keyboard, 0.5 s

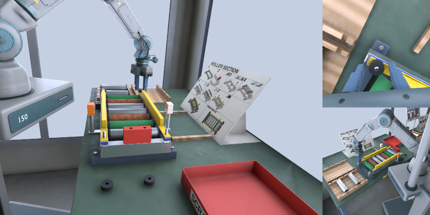R -82 270 987, 1 100 0, 76 0 -65, 47. Base. Camera 367, 3 34 94, 100 -9 0

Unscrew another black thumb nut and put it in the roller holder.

> f4 x40
